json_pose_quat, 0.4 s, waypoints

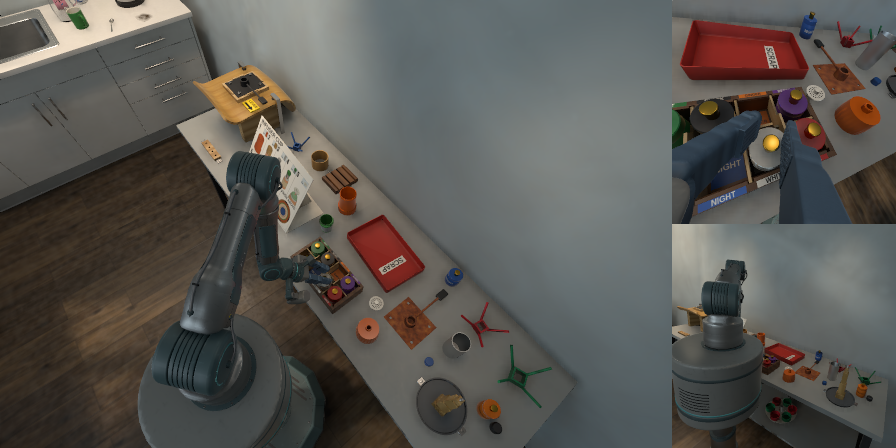R 465 -21 922, 47 -57 -67, -77 -64 0, 29. Base. Camera 67 -293 2090, 45 27 -85, 55 -84 2
{"arm": {"position": [0.465, -0.021, 0.922], "rotation": [0.172, 0.828, -0.388, 0.367], "gripper": 0.029}, "base": [0.000, 0.000, 0.000]}

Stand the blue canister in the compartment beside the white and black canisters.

{"arm": {"position": [0.490, -0.057, 0.973], "rotation": [0.174, 0.825, -0.391, 0.370], "gripper": 0.033}}
